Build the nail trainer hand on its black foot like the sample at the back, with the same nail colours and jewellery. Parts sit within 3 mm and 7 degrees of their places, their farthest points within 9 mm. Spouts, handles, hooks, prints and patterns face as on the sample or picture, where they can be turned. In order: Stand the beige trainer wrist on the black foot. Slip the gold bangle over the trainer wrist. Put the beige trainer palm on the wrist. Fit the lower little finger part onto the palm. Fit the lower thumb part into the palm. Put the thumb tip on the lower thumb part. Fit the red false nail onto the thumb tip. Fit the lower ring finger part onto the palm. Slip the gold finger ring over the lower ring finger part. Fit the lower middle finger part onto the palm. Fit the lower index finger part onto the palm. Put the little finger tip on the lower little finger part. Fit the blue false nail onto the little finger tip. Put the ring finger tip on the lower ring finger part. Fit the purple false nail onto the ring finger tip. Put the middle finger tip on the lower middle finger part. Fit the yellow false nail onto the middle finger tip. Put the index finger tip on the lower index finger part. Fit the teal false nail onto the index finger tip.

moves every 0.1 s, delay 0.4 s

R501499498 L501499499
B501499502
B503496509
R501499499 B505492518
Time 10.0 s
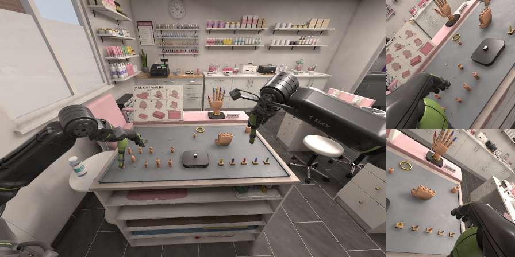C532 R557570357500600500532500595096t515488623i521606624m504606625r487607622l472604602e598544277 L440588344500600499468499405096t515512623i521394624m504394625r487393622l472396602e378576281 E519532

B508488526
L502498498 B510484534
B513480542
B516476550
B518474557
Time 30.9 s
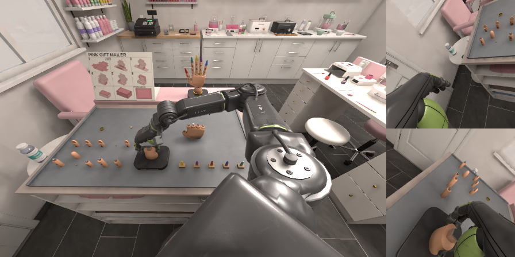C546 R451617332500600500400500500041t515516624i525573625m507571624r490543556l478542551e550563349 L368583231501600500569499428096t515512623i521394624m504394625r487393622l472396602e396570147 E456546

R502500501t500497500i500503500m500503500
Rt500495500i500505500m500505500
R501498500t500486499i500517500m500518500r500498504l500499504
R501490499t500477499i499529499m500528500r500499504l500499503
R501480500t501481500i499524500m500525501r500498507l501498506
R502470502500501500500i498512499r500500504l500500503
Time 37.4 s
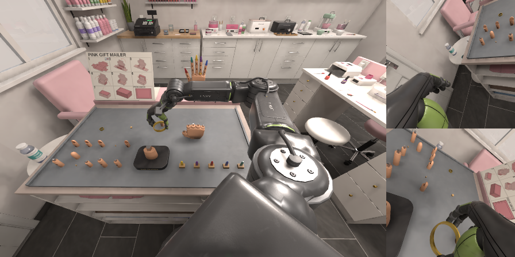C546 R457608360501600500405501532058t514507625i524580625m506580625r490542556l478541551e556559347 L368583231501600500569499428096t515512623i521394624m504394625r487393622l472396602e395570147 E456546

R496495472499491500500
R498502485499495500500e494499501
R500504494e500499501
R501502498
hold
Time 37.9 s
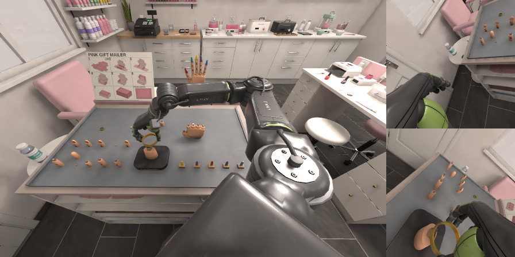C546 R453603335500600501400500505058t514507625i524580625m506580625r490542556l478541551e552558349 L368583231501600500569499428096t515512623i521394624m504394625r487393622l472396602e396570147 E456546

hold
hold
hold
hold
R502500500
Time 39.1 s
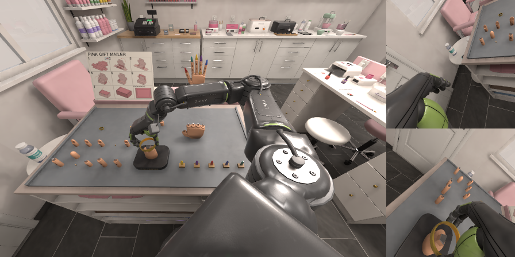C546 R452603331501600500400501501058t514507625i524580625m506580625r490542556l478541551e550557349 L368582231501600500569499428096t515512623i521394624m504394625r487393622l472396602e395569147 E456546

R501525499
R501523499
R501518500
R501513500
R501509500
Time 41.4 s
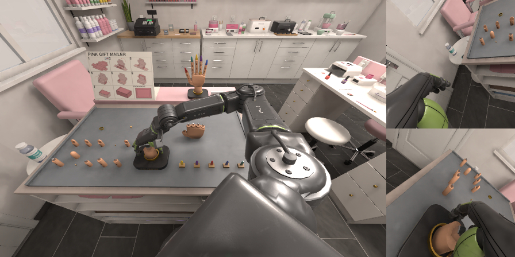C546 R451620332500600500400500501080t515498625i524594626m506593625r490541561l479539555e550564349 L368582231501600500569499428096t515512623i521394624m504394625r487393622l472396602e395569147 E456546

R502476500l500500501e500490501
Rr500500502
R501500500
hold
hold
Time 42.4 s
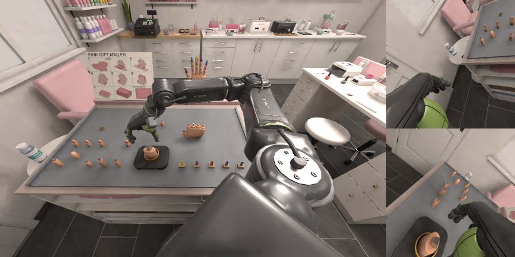C546 R451599332500600500400500501078t515500625i524593626m506593625r490541566l478539560e550555349 L368583231501600500569499428096t515512623i521394624m504394625r487393622l472396602e395570147 E456546

B503518471
B504525461
B506531451
B507535443
B508539436
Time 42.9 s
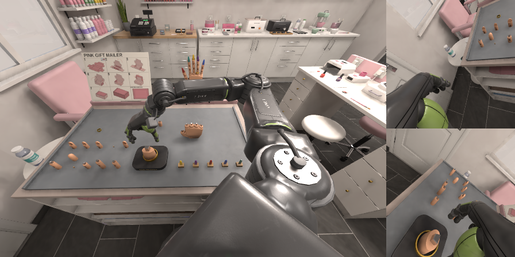C546 R451599332500600500400500501078t515500625i524593626m506593625r490541566l478539560e548555350 L368582231501600499569499428096t515512623i521394624m504394625r487393622l472396602e396570146 E456546

B509543430
B510545427
B510547424
B510546424
B510545426
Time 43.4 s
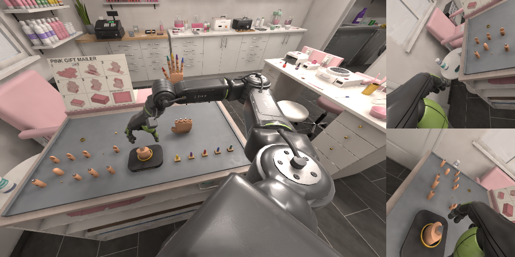C546 R451599332500600500400500501078t515500625i524593626m506593625r490541566l478539560e548555352 L368583231501600500569499428096t515512623i521394624m504394625r487393622l472396602e399570146 E456546

B510544429
B509540435
B508536442
B506530451
B504525459
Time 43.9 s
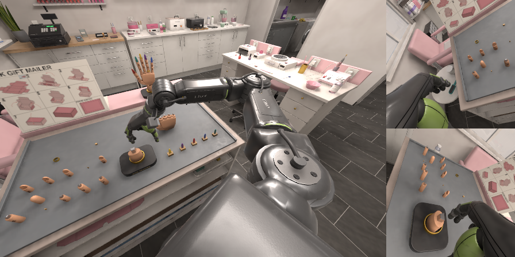C546 R451599332500600500400500501078t515500625i524593626m506593625r490541566l478539560e548556352 L368583231501600500569499428096t515512623i521394624m504394625r487393622l472396602e400570146 E456546

B503519469
B502511481
B501504493
hold
hold
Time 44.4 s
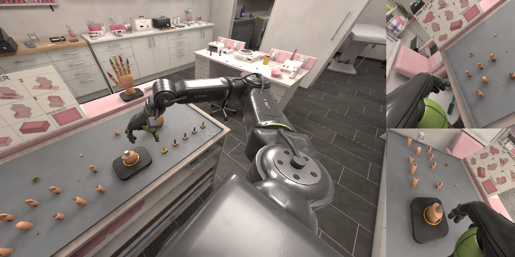C546 R452599332500600500400500501078t515500625i524593626m506593625r490541566l478539560e550556351 L369583231501600499569499428096t515512623i521394624m504394625r487393622l472396602e398570147 E456546

hold
hold
R500499499 E502500
E518500
L502498500 E547500
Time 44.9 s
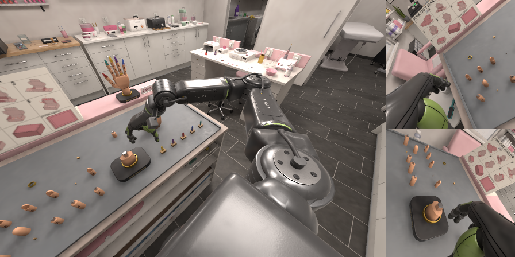C546 R451599332500600500400500501078t515500625i524593626m506593625r490541566l478539560e550555349 L368583231501600499569499428096t515512623i521394624m504394625r487393622l472396602e395570147 E456546

E581500
E608500
E620500
E614500
E590500
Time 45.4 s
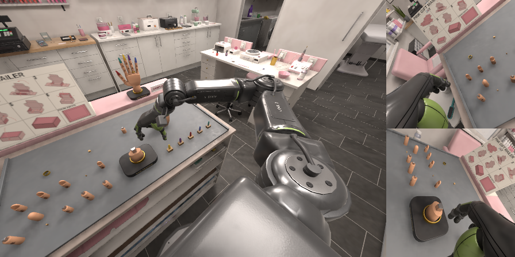C546 R463599337500600500401500512078t515500625i524593626m506593625r490541566l478539560e563555343 L369583246501600499561499420096t515512623i521394624m504394625r487393622l472396602e387570159 E463546

E556500
hold
hold
hold
hold
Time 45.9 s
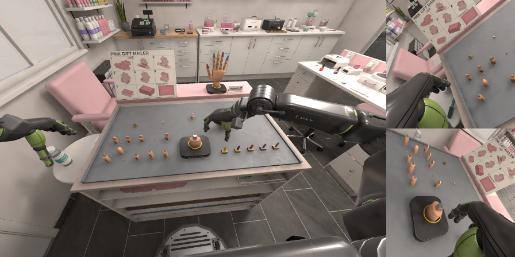C546 R527599339500600500423500564078t515500625i524593626m506593625r490541566l478539560e614555289 L399583314501600499507499400096t515512623i521394624m504394625r487393622l472396602e367570232 E496546

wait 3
Li499500500m500507500r500502500
Li497500500m500533494r500520501l501508504
Li495500500m501556473r501552487l503537506
Li495500500m502551457r502563458l507561486
Lm502528460r502543447l506554460
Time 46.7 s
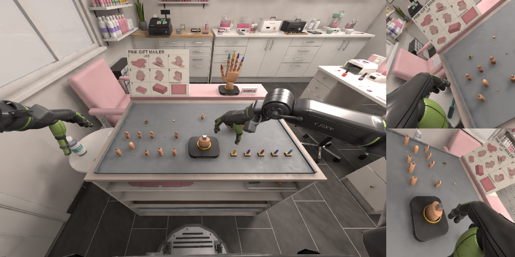C546 R534599337500600500427500569078t515500625i524593626m506593625r490541566l478539560e618555282 L404583320501600499501499400096t515512623i521394624m504394625r487393622l472396602e367570240 E499546

Lm501508478r502515460l505528455
Lm500503491r501501486l501504473
Lm500501494r500500498l500500491
Lm500500496r500500498
Ll500500498
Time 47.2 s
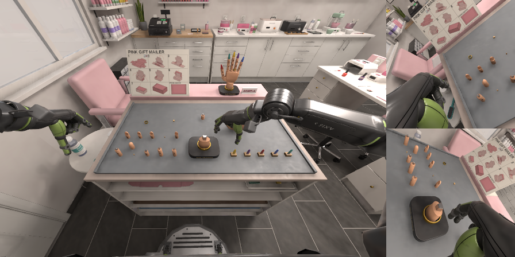C546 R534599337500600500427500569078t515500625i524593626m506593625r490541566l478539560e618555282 L404583320501600499501499400072t515512623i515395624m506455586r489459584l478456590e367570240 E499546

R502499501500501500500t500504500i500496500m500496500 L503501500t500490501i500516501r500500497l500499497
R505499505500504500500 L508505502t500488501i500517498
R510499512500508500500t500504500i500496500m500496500 L516512505t500487501i500515496
R515499519500511500500t500507500i499497500m500496500r500500499l501500499 L525519507t500490497i501514483e501498512
R519498524500514500500t500502500i500499500m500498500r500499500l501500500 L531524510t500489491i501511485e507520524
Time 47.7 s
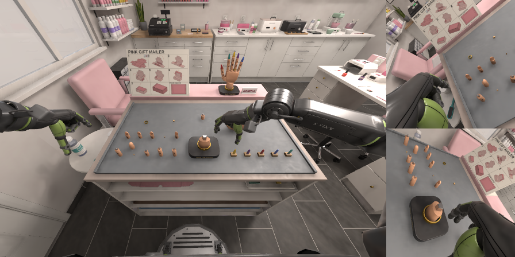C546 R534599337500600500427500569078t515500625i524593626m506593625r490541566l478539560e618555282 L404583320501600499501499400072t515512623i515395624m506456574r490460568l479462563e367570240 E499546

R521498528500517500500t500499500m501500500 L536528513t501487483i501510489e513535532
R522499530501518500500m500501500 L538530513500501500500t501490485i501509497e518540533
R523499530501518500500t500498500m500501500 L539531513t500489491i501511500
R523498530500518499500 L538530512501501500500t501490497i501505500
R522497529500518499500 L537529512t501489499i501505500
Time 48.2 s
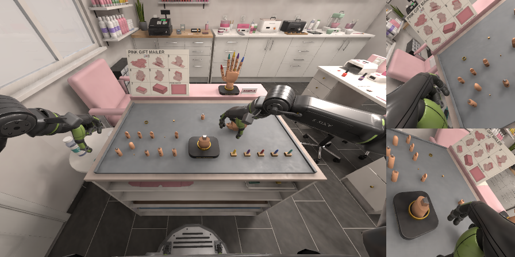C546 R540599345500600500440500580066t515507625i524588626m506588625r490540566l479539559e617555283 L414591324500600499502499400039t515493622i516422611m506456574r490460566l479461560e368571246 E499546

R521498529501517500500 L534528511t500498499i500503499m500500499r500499499l500500499
R521498529501517500500 L529524509t499503500i500502500m501500500
R520498527500516499500 L522520507t500499500i500501500
R517498523500514499500 L511515503
R512501517501511500500 L503510500t501495500m499500500r500500501
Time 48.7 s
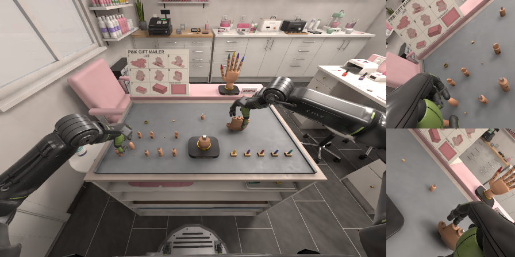C546 R552598362500600499471501596069t515505625i524588626m506588625r490540566l479539560e615555286 L435609331500600499500499400017t517476607i517432608m506456574r490460566l479461560e380590262 E499546

R506505508501506500500 L500504499500501500500t500497499i500504499
R503506502 Lt501491497i502509496m500500497r500500498l501500498
R501503500 L500499499t500499499i500501499m501500500r500501500l501500500
Lt500501501i499497501m500500501
Lr500500501
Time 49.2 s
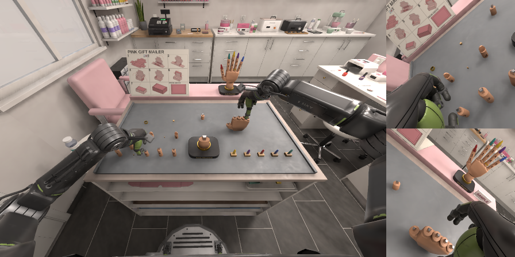C546 R562598376500600500498500600069t515505625i524588626m506588625r490540566l479539560e610555291 L445619334500600499500499400013t517474607i518435608m507456574r490459566l478461559e387598266 E499546

hold
hold
hold
R499498498 L500498498
hold
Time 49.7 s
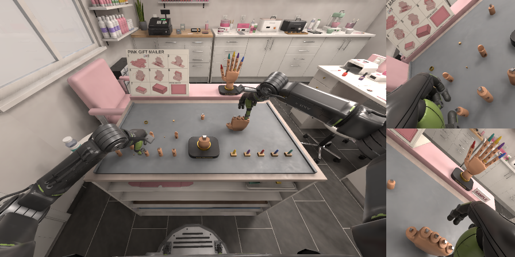C546 R563600377500600500500500600069t515505625i524588626m506588625r490540566l479539560e609556291 L445619334500600499499499400010t517471606i518436607m506457574r490460566l479461559e387598266 E499546

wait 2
R500507499t500508500i500492500m500490500
R500515500t500511500i500489500m500488500
R500522500t500511500i500489500m500488500
R500524499500500499500t500510500i500488500m500488500
R500520498t500510500i500487500m500488500
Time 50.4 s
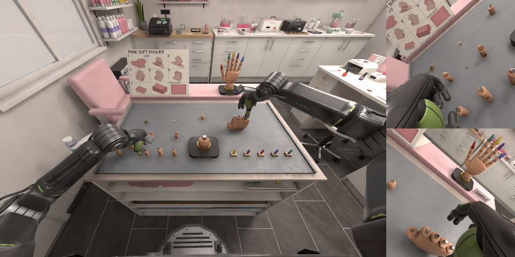C546 R562600377500600500500500600069t515505625i524588626m506588625r490540566l479539560e610556291 L445619334500600499499499400010t517472607i518435608m506457574r490460566l479461559e387598266 E499546

R500512499t500510500i500487500m500488500
R500506499t500511500i500488500m500489500
Rt500511500i500493500m500500499
Rt500506498i499496498m500497498
Rt502519494i498490496m500491496r500500498l500500498
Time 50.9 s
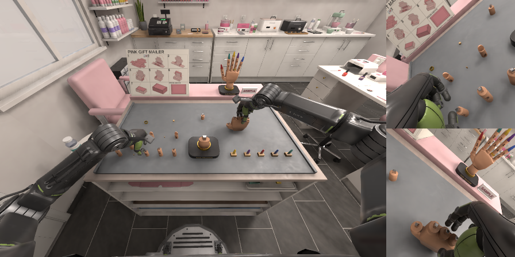C546 R562611377501600500500500600036t515519625i524571626m506570626r490540566l479539560e609560291 L445619334500600499499499400010t517472607i518435608m506457574r490460566l479461559e387598266 E499546

Rt503530488i497483493m499483493r500500497
Rt504534486i497482493m499483493l500500497
Rt504534486i497480493m499482492r500500497
Rt504534486r500500497l501500497
R500497499
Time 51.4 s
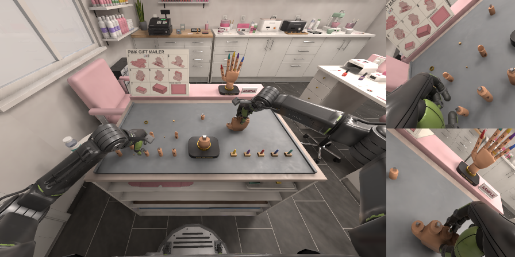C546 R562613377501600500500500600024t515526625i524564626m506564625r490540566l479539559e609561291 L445619334500600499499499400010t517472607i518435608m506457574r490460566l479461559e387598266 E499546

R499490499r500500497l501501498
R498481498l500500498
R492473494r499500497l500500498
R482468488
R470472480r500501498l500501498
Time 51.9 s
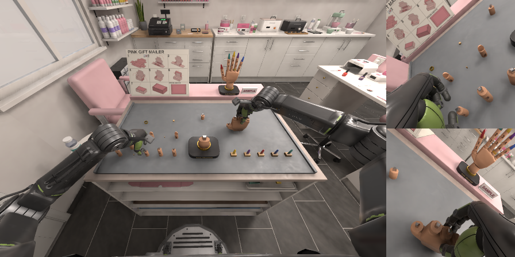C546 R562613377501600500500500600022t515526624i525563626m507563625r491540561l479539555e609561291 L445619334500600499499499400010t517472607i518435608m506457574r490460566l479461559e387598266 E499546

R460479473e492489508 L499499499
R457483471e489490511
R457482472r499502499l500501499e485491513
R456483471e483491514
R457483471
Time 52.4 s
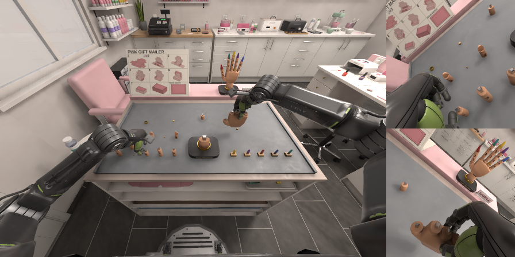C546 R552599371501600500500500600022t515526624i525563626m507563625r490540557l479540552e608556292 L445619334500600499499499400010t517472607i518435608m506457574r490460566l479461559e387598266 E499546

R457484471500499500500
R458483472
R464485475
R471489480
R482496487t505535486r500501499
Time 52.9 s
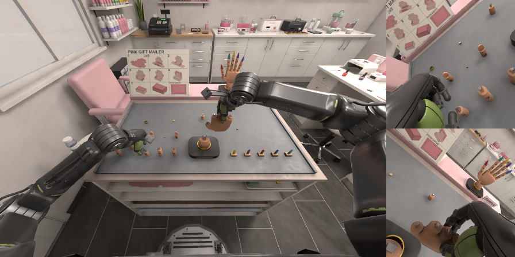C546 R528591355501600501500499600022t515526624i525563626m507563625r490542556l478541551e600550299 L445619334500600499499499400010t517472607i518435608m506457574r490460566l479461559e387598266 E499546

R492502493
hold
R501500499
hold
hold
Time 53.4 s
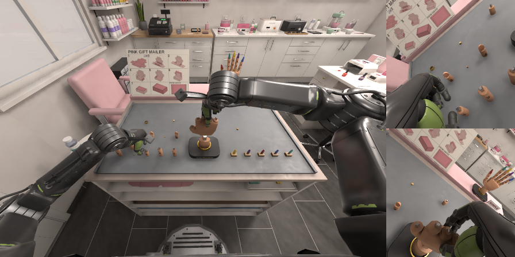C546 R513586345501600501499499600022t515526624i525563626m507563625r490542556l478541551e589546306 L445619334500600499499499400010t517472607i518435608m506457574r490460566l479461559e388598266 E499546

hold
hold
hold
R502499499
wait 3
R501502500500501501500 L500503499t500495500i500505500
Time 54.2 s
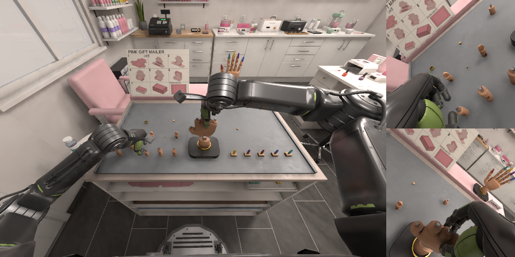C546 R512587345501600501499499600022t515526624i525563626m507563625r490543556l478541551e588547306 L445619334500600499499499400010t517472607i518435608m506457574r490460566l479461559e388598266 E499546

R501505500500503501500 L500508499
R501507500t506535485i495480492m498483493 L501512499
R500507499 L501512500i501505500
R501507499 L501510499t500498500i500505500
R501508499 L501507499t500502500i500505500
R502516499 Lt500504500i500505500
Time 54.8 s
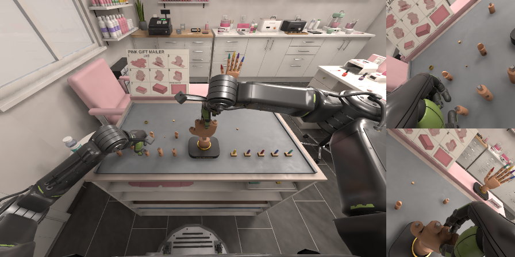C546 R513588345500600501501499600022t515526624i525563626m507563625r490543556l478541551e588548306 L445621334500600499499499400006t517468607i518439608m506457574r490460566l479461559e387599265 E499546

R502525499499500500500t503535485m501485493 Li501505500
R503529499t503535486i499481493m501484493 L501500501t501497498i501502498
R502523500498500500500 L501500501t501489496i501506495m500500498r500500498l500500498
R502519498 Lt500495500i500502500m500499500r500500501l500501500
R501516498 Lt500499499i500503499r500500501
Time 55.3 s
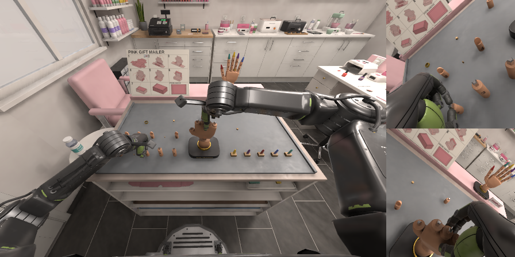C546 R512592346500600502501498600021t516526624i522563626m505562625r490543556l478541551e589550307 L445626335500600499499499400002t517468607i519445608m506457574r490460566l479461559e388600264 E499546

R501508499 Lt501492496i502510494m500500498r500500498l500500499
R501500499 Lt502485491i504516488m500500497l501500497
R500498498 Lt502483490i504516488m500500497
R500499498 Lt502482490i504518487m500500497r500500497l501499497
Lm500500497r500500497l500500498
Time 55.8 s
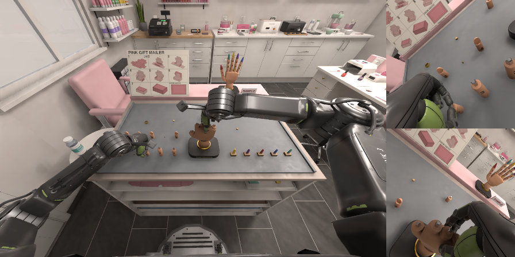C546 R513596347499600502502499600021t516525624i525562625m507561624r490543556l478541551e589552307 L445626335500600500499500400000t518465606i519447608m506456574r490460566l479461559e388600264 E499546

Lm500500497l500500498
Lt502482489m500500497r500500497l500500498
R501501499500499500500
R501504499501497501500 Lm500500497r500499497l500499498
R501505499500496501500
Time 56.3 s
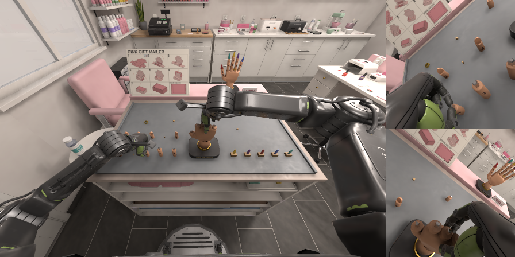C546 R513595346500600500502500600022t517525624i525562625m508562625r490543556l478541551e589551306 L445626334500600499499499400000t518465606i519448608m506456569r490460561l479460555e388600263 E499546

R501506499499497500500
Li504518486m500499498r499499499l500499499
R501506499500499500500
R501502499
R501499499499500499500 Lr500499499l500499499
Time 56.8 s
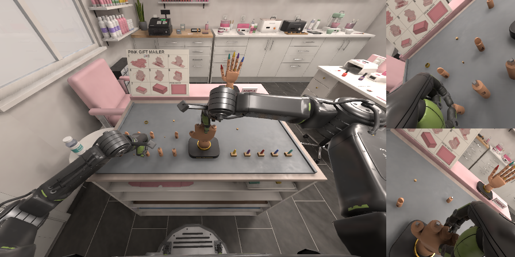C546 R513595346499600501498499600022t517525624i525562625m508562625r490543556l478541551e590552306 L445626334500600499499499400000t518465606i519448608m506456565r490460558l479460552e388600264 E499546

hold
R500499499500500500500
hold
hold
R501499499t501519495i498491497m499492497
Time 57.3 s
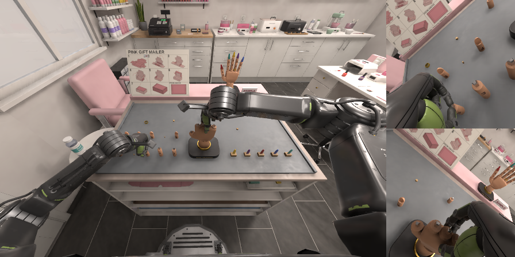C546 R513595346499600500497500600022t517525624i525562625m508561625r490543556l478541551e590551306 L445626335500600499499499400000t518465606i519448608m506455563r490459557l478459551e388600264 E499546

R501498499t500499500i500499500m500499500
Rt500498500i500502500m500502500
R501498499t500497500i500504500m500504500 L501498499
R501497499t499494500i500511500m500511500r500499502l500499501 L501491499
R500495499i499510500m499510500r500498506l501497503 L502482499
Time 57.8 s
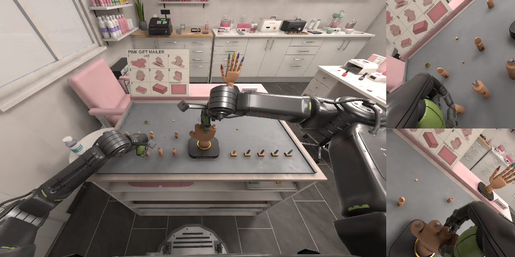C546 R513595346499600500497500600023t517524624i525562625m508562625r490543556l478541551e590551306 L445626334500600499499499400000t518465606i519448608m506455563r490458556l478458551e388600263 E499546

R501489499t499499500i499506500m499507500r500499505l500498505 L507470500
R502482499t499502500m499502500r500499503 L514461501500501501500
R505472499t499503500r500500502l500500502 L525458503500501502500
R511467499t499502500r500500502l501500502 L534459504501501502500e530489546
R528479497r500500502 L538460504501501503500e527475548
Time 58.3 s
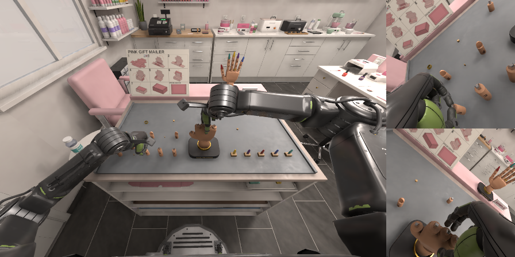C546 R513594346499600500497500600040t516517625i525573626m507572625r490541559l479539553e590551306 L445621334500600499499499400000t518465606i519448608m506455563r490458556l478458551e388599265 E499546

R544496496500501500500r500500502l501500502 L538460504e522462546
R552504495r500500502l500500502 L539460504500500502500e523454543
R555506495r500500502 L539461504501501503500e524451538
R555507495r500500502l500500502 L539464504501501503500e526450532
R553508495 L540469504500501502500e528450526
